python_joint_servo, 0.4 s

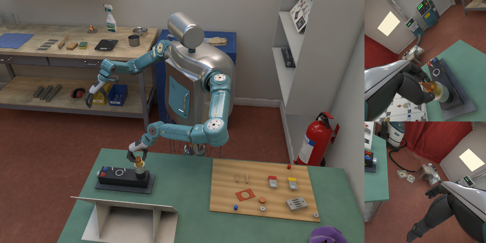R joints 29 47 -16 118 40 -90 31, 472 -315 249, 0 0 -100, 100 0 0, 96, tips 15 -12 123, 21 106 124, 4 106 125. L joints 86 53 -100 112 56 -48 43, 474 175 196, -1 1 -100, -87 50 1, 27, tips 15 -25 124, 24 -68 126, 6 -68 125. Torso joints 448. Base. Camera 866 1157 1283, -43 -64 -64, -83 56 -1
right.servo_j([0.509, 0.821, -0.274, 2.066, 0.702, -1.568, 0.535])
right.gripper.move(0.096)
right.move_thumb(0.015, -0.012, 0.123)
right.move_index(0.021, 0.106, 0.124)
right.move_middle(0.004, 0.106, 0.125)
left.servo_j([1.494, 0.917, -1.749, 1.961, 0.970, -0.837, 0.752])
left.gripper.move(0.027)
left.move_thumb(0.015, -0.025, 0.124)
left.move_index(0.024, -0.068, 0.126)
left.move_middle(0.006, -0.068, 0.125)
torso.move(0.448)
base.move(0.000, 0.000, 0.000)

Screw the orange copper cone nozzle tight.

right.servo_j([0.508, 0.821, -0.274, 2.065, 0.701, -1.566, 0.534])
left.servo_j([1.380, 0.709, -1.628, 2.005, 0.678, -1.522, 1.695])
left.move_index(0.024, -0.067, 0.126)
